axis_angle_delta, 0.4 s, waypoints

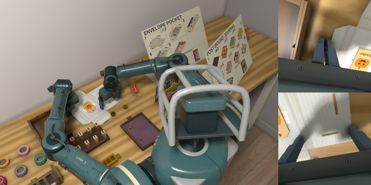R 567 -27 14, 15 2 -99, 13 -99 0, 102. L 628 181 13, 14 4 -99, 14 -99 -2, 5. Base. Camera -224 403 1010, 54 -42 -72, -62 -79 0

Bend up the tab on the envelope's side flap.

right position: 0.0 0.0 -1.2; rotation: -0.06 0.91 0.41 0.3; gripper: 10.2
left position: 0.2 -0.7 1.4; rotation: -0.98 -0.19 0.08 1.0; gripper: 0.8
base: 0.0 0.0 0.0
